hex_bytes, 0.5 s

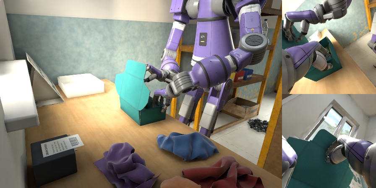R -10 220 847, -79 42 -45, -37 -91 -21, 6, tips 15 36 125, 21 58 125, 4 57 125, -13 59 121. L 106 353 804, -12 98 17, 51 21 -84, 4, tips 14 -34 124, 24 -52 125, 4 -54 125, -13 -55 120. Base. Camera 1155, 1 33 94, 100 -2 0

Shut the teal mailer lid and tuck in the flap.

80595EA699A680180EEE5800800800800800800800800800800800800800800800800800800FFF8187FB7FD7FE8107F580080080080680A7F4800800800
